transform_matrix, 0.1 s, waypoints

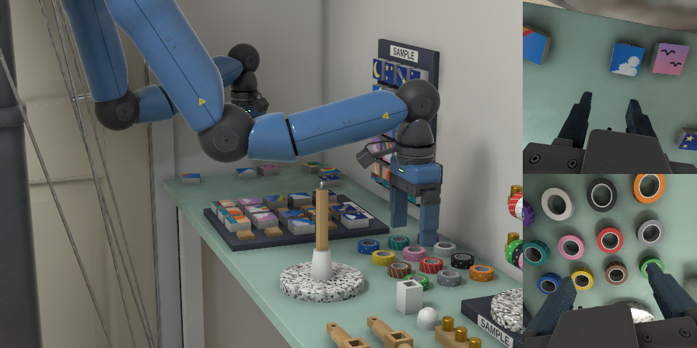R 549 -362 77, 0 0 -100, 0 -100 0, 94. L 452 280 72, 0 -1 -100, 100 -3 0, 46. Base. Camera -149 -1628 568, 31 91 -26, 95 -32 -1
right matrix: 1.000 0.000 0.000 0.549 0.000 -1.000 0.000 -0.362 0.000 0.000 -1.000 0.077; gripper: 0.094
left matrix: 0.028 1.000 -0.001 0.452 1.000 -0.028 -0.007 0.280 -0.007 -0.001 -1.000 0.072; gripper: 0.046
base: 0.000 0.000 0.000

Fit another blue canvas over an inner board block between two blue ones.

right matrix: 1.000 0.000 0.000 0.549 0.000 -1.000 0.000 -0.361 0.000 0.000 -1.000 0.077
left matrix: 0.037 0.999 0.005 0.466 0.999 -0.037 0.002 0.326 0.003 0.005 -1.000 0.060
